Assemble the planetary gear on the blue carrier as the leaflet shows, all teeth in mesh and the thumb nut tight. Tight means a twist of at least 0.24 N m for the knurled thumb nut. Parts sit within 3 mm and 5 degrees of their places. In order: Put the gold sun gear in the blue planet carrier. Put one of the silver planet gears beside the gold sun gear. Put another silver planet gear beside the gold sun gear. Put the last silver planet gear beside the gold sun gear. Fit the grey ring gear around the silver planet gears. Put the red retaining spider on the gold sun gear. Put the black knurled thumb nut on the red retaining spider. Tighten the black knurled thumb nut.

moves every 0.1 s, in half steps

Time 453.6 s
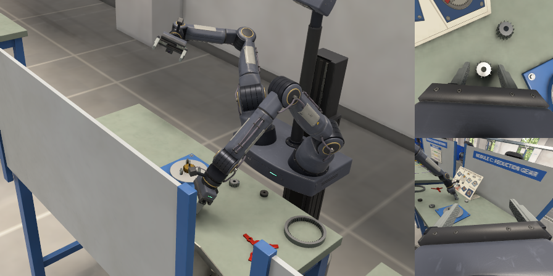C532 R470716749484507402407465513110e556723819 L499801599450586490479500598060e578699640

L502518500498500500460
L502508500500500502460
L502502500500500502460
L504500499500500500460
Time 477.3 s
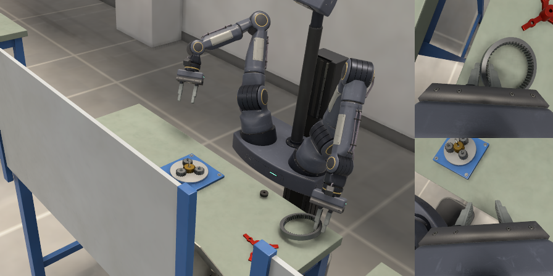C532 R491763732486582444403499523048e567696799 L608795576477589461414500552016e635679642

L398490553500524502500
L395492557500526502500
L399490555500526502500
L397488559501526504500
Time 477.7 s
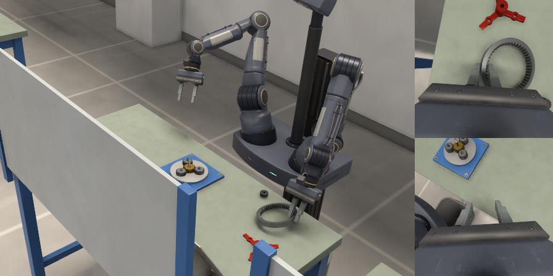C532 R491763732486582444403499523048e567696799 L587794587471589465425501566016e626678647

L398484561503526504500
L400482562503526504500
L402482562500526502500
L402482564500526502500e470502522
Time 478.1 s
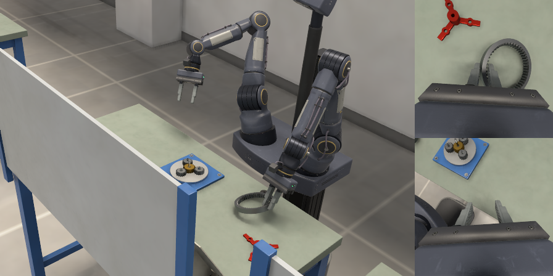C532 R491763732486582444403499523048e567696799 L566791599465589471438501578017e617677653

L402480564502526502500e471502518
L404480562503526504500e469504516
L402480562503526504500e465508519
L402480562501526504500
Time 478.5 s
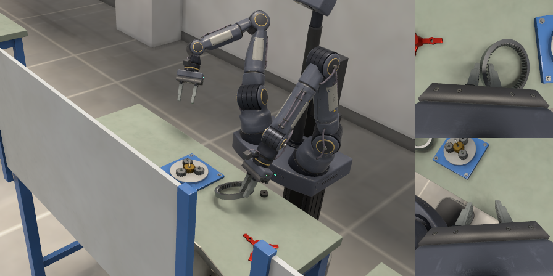C532 R491763732486582444403499523048e567696799 L545789612460589478454501589017e609678659

L404480562501526504500
L406480561503526504500
L406482561502526502500
L400482571504528501500
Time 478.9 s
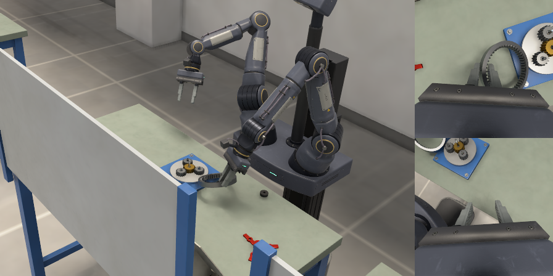C532 R492763731486582444403499523048e567696799 L528784620458589482468504595019e600680665

L383492600509532504500
L495498507500500500500 B500500500
hold
L546494456502490502500
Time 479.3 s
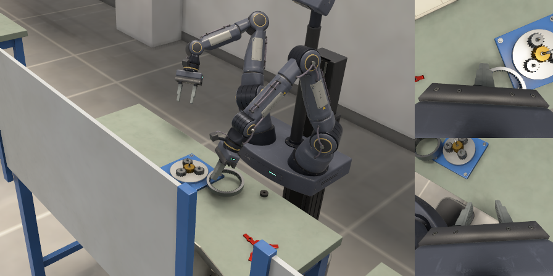C532 R491763732487582444403500523048e567696799 L522782623458589481473508596000e598681668

hold
L502500500
hold
hold
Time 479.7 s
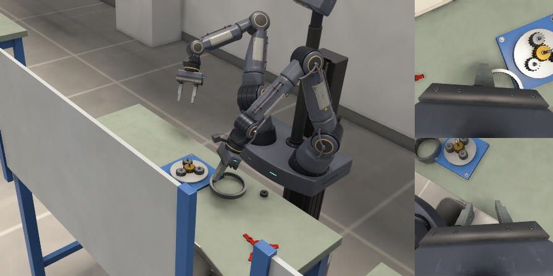C532 R491763732487582444403500523048e567696799 L522782622458589482473507596000e598681667

hold
L520510500506502491535
L541524502513504481500
L555532501517504474500
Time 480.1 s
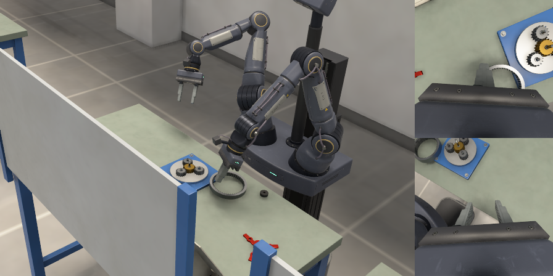C532 R491763732487582444403500523048e567696799 L526785622463592486474504597000e598681665

L562536502521506469500
L560538503520506468500
R502498500 L556538503521506469500
L538534505519506474500
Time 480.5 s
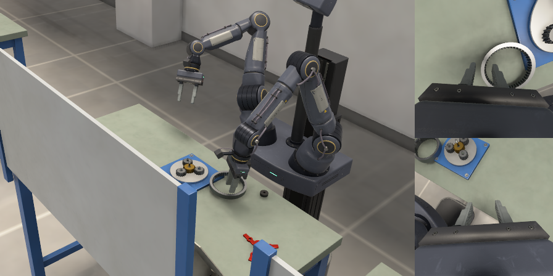C532 R491763732487582444403500523048e567696799 L538793623485599501478495597035e593684660

L521528504514504479500
L509518502508502488500
hold
hold
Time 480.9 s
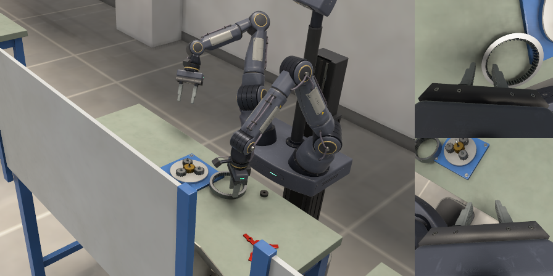C532 R491763732487582444403500523048e567696799 L540797624495600508479491597035e588687658

hold
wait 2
L504498497
hold
hold
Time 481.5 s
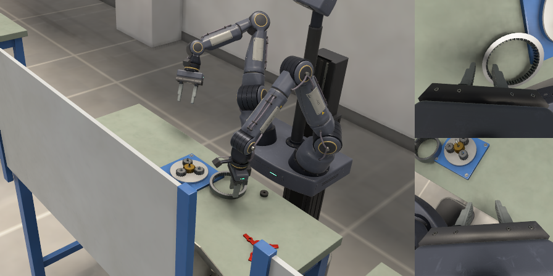C532 R491763732487582444403500523048e567696799 L541797623494600508479491597035e588687657

hold
L501516504498500500500
L497532507496500503500
L497536507
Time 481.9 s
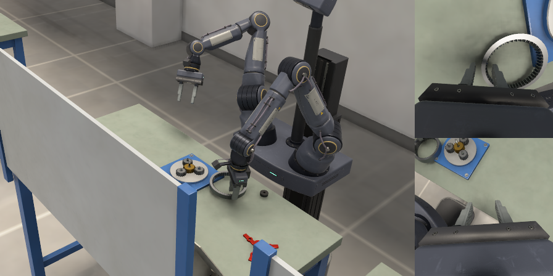C532 R491763732487582444403500523048e567696799 L540801624493600507479492597035e587688658

L499530504500500502465
L500520502
hold
hold
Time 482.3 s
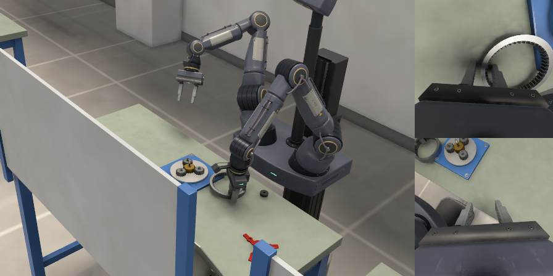C532 R491763732487582444403500523048e567696799 L540804624493600507479492597026e584689657

hold
hold
hold
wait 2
L502490502
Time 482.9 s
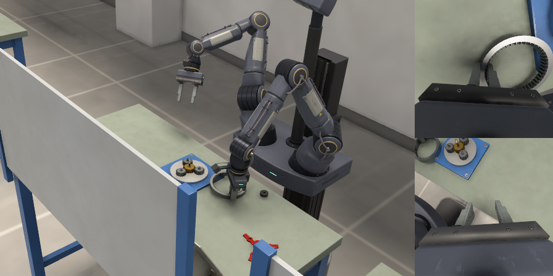C532 R491763732487582444403500523048e567696799 L540804624493600507479492597014e584689657

L502478502
L502466502
L502464500
L502472500
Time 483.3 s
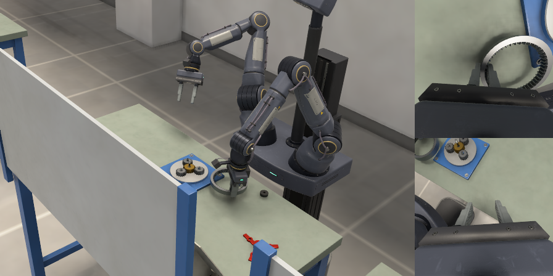C532 R491763732487582444403500523048e567696799 L540800625493600506479493598014e587688659

hold
L502492502
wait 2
L502496502504500501500
L496488503
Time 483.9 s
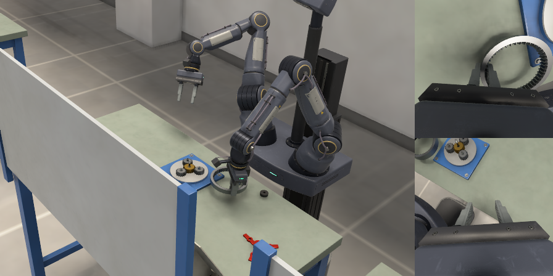C532 R491763732487582444403500523048e567696799 L540798625493600506479492598014e588687659

L487472507502498500500
L476456513500498498500
L469446518499498496500
L461444520499498496500
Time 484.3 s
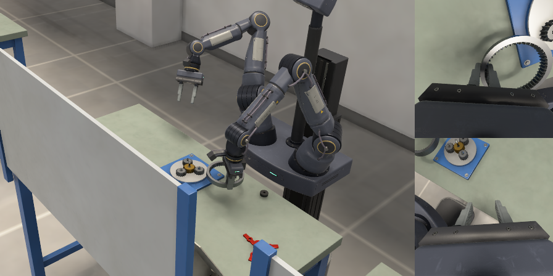C532 R491763732487582444403500523048e567696799 L535791627495600505478494597014e588687663

L453450521500498498500
L446464525500498498500
L437482531500500498500
L431494534500500498500
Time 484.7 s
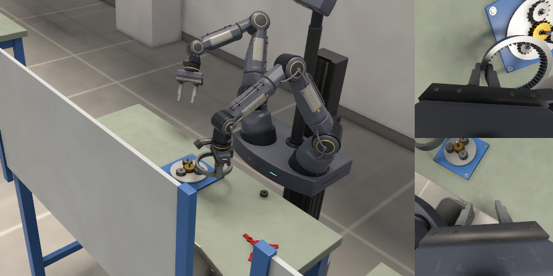C532 R491763732487582444403500523048e567696799 L523784632498600503477497597014e583689668

L429496534500500498500
L429496534500500500500
L431496534500498500500
L443506530500498500500
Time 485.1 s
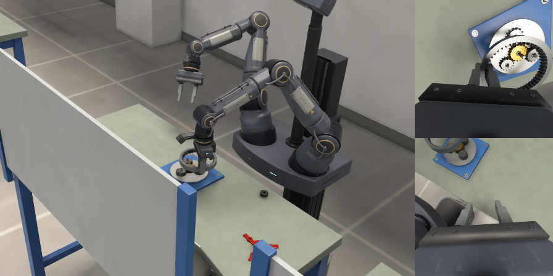C532 R491763732487582444403500523048e567696799 L508784639500600501476499597014e573697672

L459520520
L478532511
L493534504
L500524502
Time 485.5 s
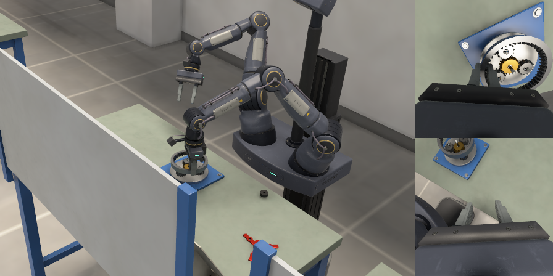C532 R491763732487582444403500523048e567696799 L502791642500600500476500597014e568703673

L504510501
hold
hold
hold
L502506502
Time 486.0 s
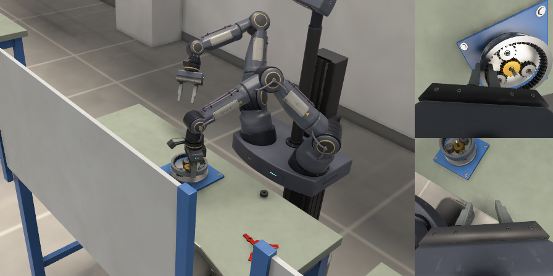C532 R491763732487582444403500523048e567696799 L502793642500600500476500597014e567703673

L504518501
L504526501504500499500
L502522500
L502510500
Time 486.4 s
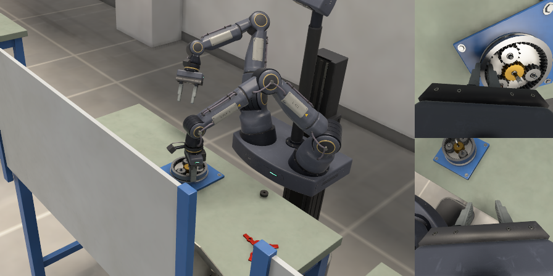C532 R491763732487582444403500523048e567696799 L502798642500600500476500597014e565706673

hold
hold
L504502499500500500510
hold
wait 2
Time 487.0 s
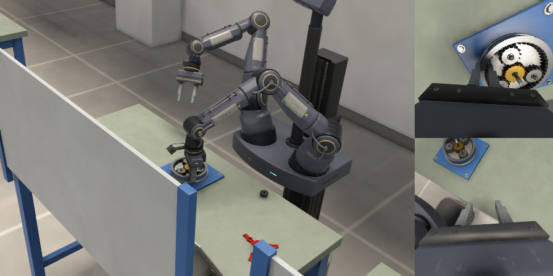C532 R491763732487582444403500523048e567696799 L502799642500600500476500597016e565706673

hold
hold
L504496499
L504472499498500500500
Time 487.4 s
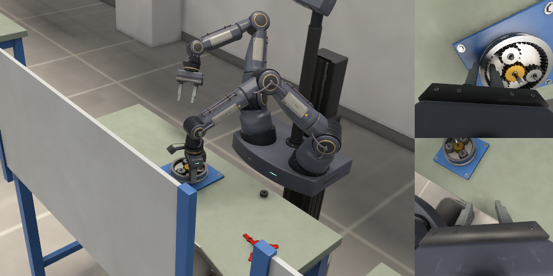C532 R491763732487582444403500523048e567696799 L502798642500600501476499597024e565706672

L505446495498502500522
L518440476497504505500
L535452452498506511500
L552480433497510515500
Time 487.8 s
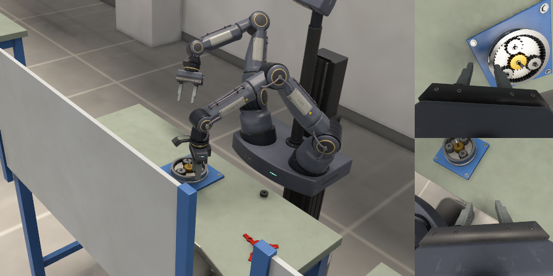C532 R491763732487582444403500523048e567696799 L507788636495600499479500598046e571699671

L560500419497514517500
L561512415497518517500
L561510415497520517500
L561508417497518517500
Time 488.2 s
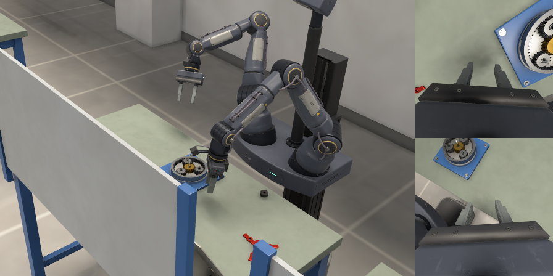C532 R491763732487582444403500523048e567696799 L519790618483598498492500600046e581691660

L562508419499514516500
L561508417500508518500
L561506415500502518500
L561502415499496516500
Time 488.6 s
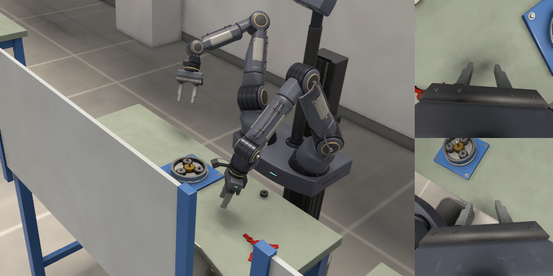C532 R491763732487582444403500523048e567696799 L531792600470595499497500600046e592688645

L560502413497488517500
L560502413497480517500
L562502412497476517500
L562502412497472517500
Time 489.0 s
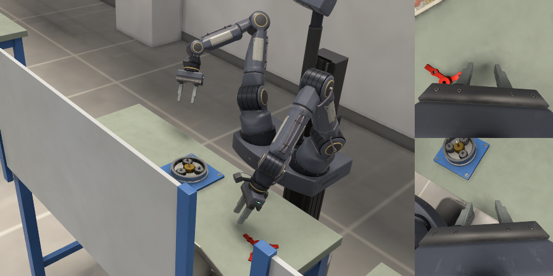C532 R491763732487582444403500523048e567696799 L542792584461592494485500599046e602688634

L560502413497472515500
L562502412496474513500
L561502415496476511500
L541502437497484507500
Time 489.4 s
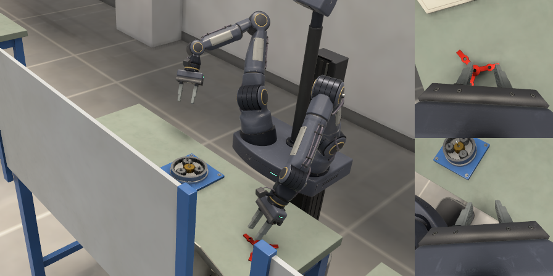C532 R491763732487582444403500523048e567696799 L554793565454587484466500594046e610689626

L519502462498490502500
L504502487
L501500496
hold
hold
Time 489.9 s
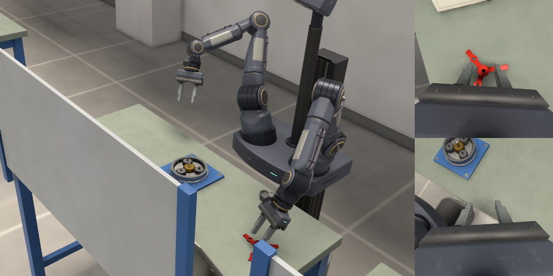C532 R491763732487582444403500523048e567696799 L556794560454587481462500593046e610691623

hold
hold
hold
L501498504
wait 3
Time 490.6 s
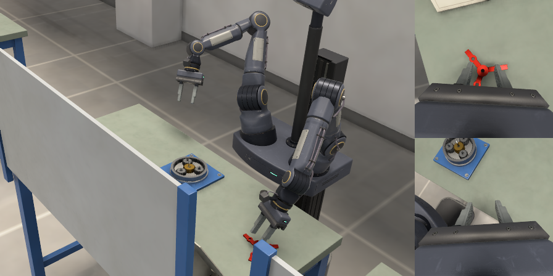C532 R491763732487582444403500523048e567696799 L556794560454587481462500593046e610691624

L504514499
L506530501
L506536501
L504530499500500500460
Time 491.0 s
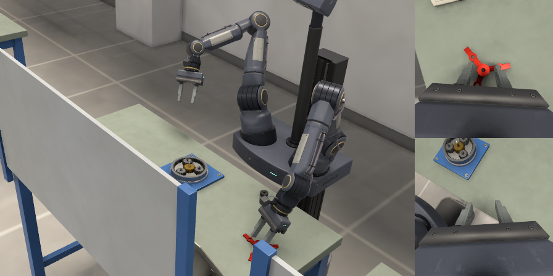C532 R491763731487582444403500523048e567696799 L557799560454587481462500593046e609693621

L504520499500500500460
L502508502500500500460
L502502502500500500460
hold
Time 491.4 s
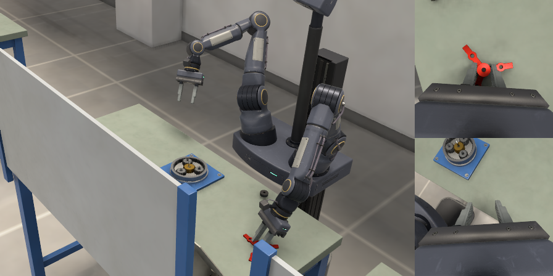C532 R491763732487582444403499523048e567696799 L557801560454587481462500593029e609694619

hold
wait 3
L499468504
L494440511
L474436542498506500500
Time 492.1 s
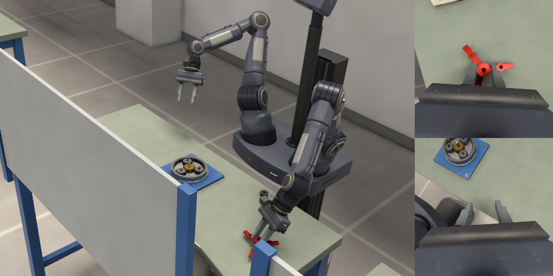C532 R491763731487582444403499523048e567696799 L557796561454587481462500593028e610691623

L454460576500510500500
L441478595500512500500
L440486597500512500500
L440490597500514500500
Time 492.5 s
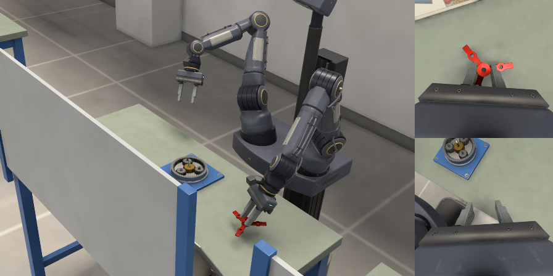C532 R491763732487582444403500523048e567696799 L547790576453587484469501595028e609686633

L438490602502514500500
L440488599500512500500
L438486602500512502500
L442488597500512502500
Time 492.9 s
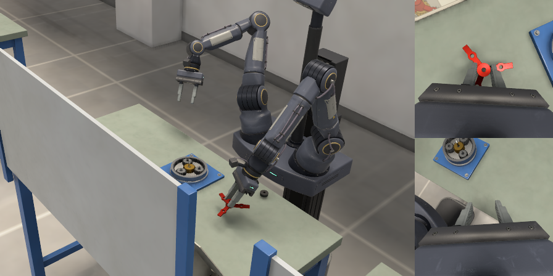C532 R491763732487582444403500523048e567696799 L532788600452587489478501598028e604683643

L440486599502514500500
L442486599500512500500
L442486599500512500500
L442486599500512502500
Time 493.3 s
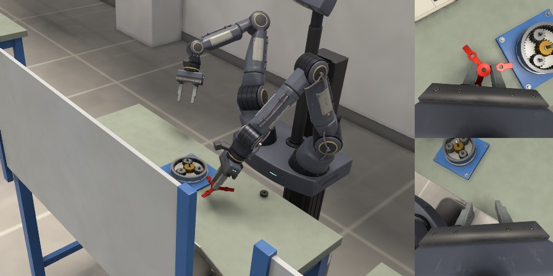C532 R491763732487582444403500523048e567696799 L521786618451587493486500599028e599682654

L442484597500512502500
L440482599500512502500
L440480601500512500500
L444480597500512500500
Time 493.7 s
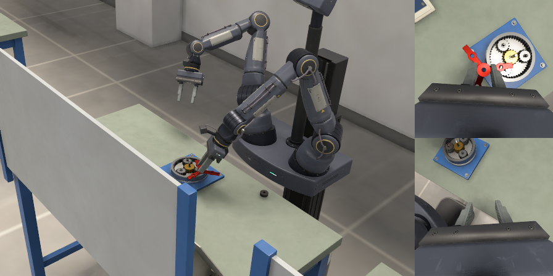C532 R491763732487582444403500523048e567696799 L509783639451587497495500600028e593683667

L445482594500512502500e477512547
L457498574500508502500e478512531
L471510550
L487510525502502500500
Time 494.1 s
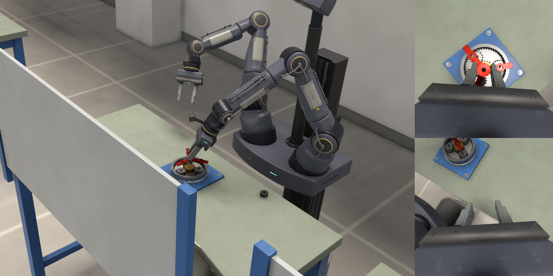C532 R491763732487582444403500523048e567696799 L498781656450587500501501600028e589686675

L497502507
hold
hold
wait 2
L504498497
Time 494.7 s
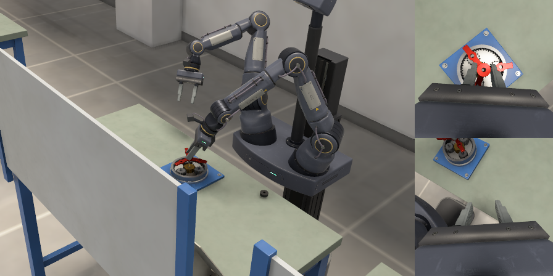C532 R491763732487582444403500523048e567696799 L497782658451587501502500600028e588686675

hold
hold
hold
L502510500
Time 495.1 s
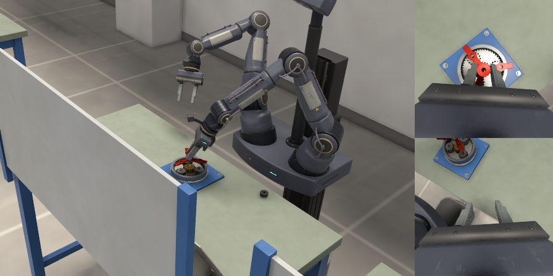C532 R491763732487582444403500523048e567696799 L497782658451587501502500600028e588686675

L502522500
L504530499
L504528499
L504526499
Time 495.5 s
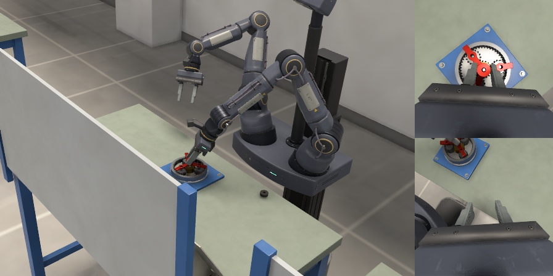C532 R491763732487582444403500523048e567696799 L497788658451587501502500600028e585688674

L502524502
L502514500
hold
hold
L502502500500500500511
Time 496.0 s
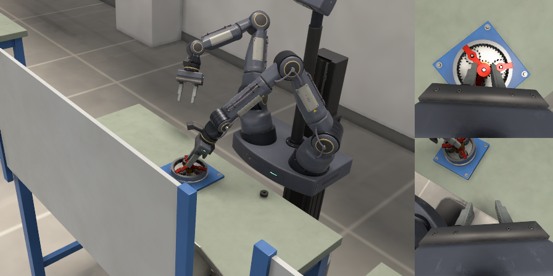C532 R491763732487582444403500523048e567696799 L497791658451587501502500600028e584689673

hold
hold
hold
L504480499
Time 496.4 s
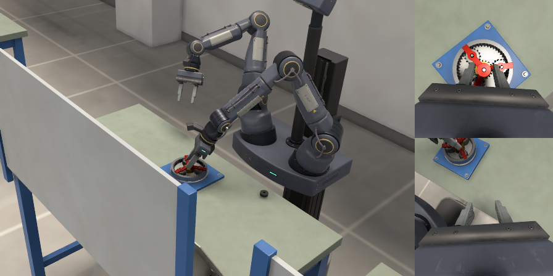C532 R491763732487582444403500523048e567696799 L497791658451587501502500600039e583689673

L506450499
L527444493500506500508
L565472479500518498500
L595502465499526496500
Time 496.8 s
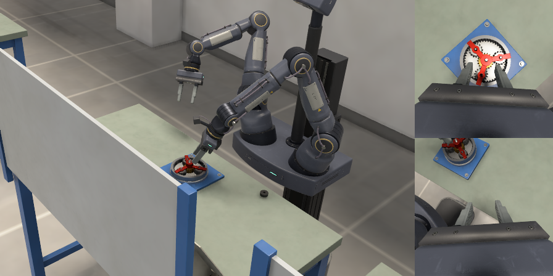C532 R491763732487582444403500523048e567696799 L506783655452587505510500599047e592684670

L604516461499528494500
L607520463499528494500
L607520463499528496500
L607516463499528496500
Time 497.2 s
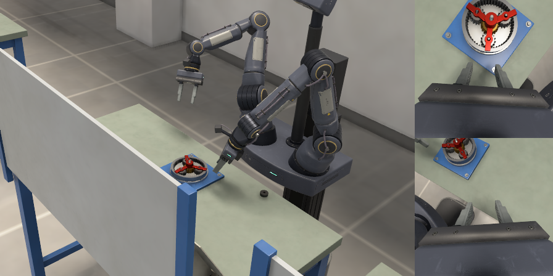C532 R491763732487582444403500523048e567696799 L525787648456589512528500596047e605680654

L610516460499528496500
L610516460500528498500
L608518460502528500500
L604518461502528500500
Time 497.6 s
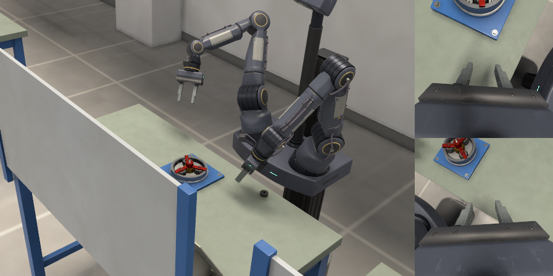C532 R491763732487582444403500523048e567696799 L547790640460589521547500588047e620679643

L604520459500526500500
L599520462500524498500
L580518470500516498500
L549512480500508498500
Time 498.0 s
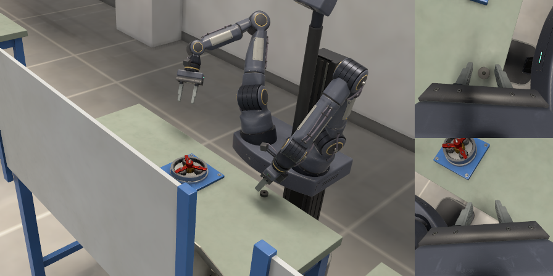C532 R491763732487582444403500523048e567696799 L568795632464589528561500580047e629680639

L522506489
hold
hold
hold
hold
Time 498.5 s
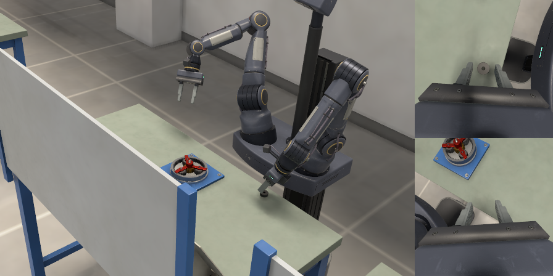C532 R491763732487582444403499523048e567696799 L569795631465589528561500579047e630680638

hold
L500500500
hold
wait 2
L502516500
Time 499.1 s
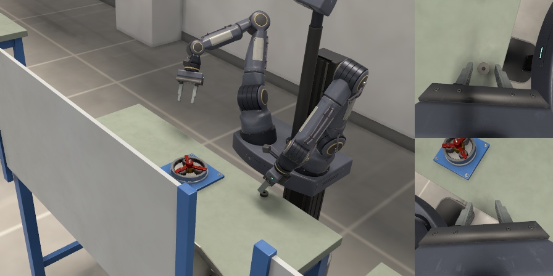C532 R491763732487582444403499523048e567696799 L569795631465589528561500579047e630680638

L502530500
L502536500
L502530500500500500460
L502520502500500500460
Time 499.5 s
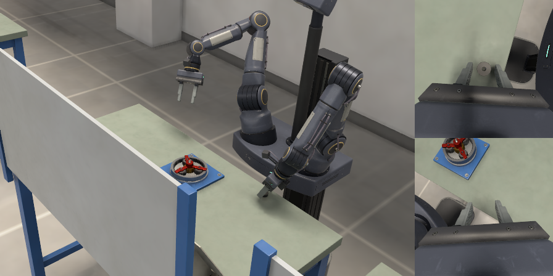C532 R491763732487582444403499523048e567696799 L569801631465589528561499579047e624682634

L502508500500500502460
hold
L502500500500500500468
hold
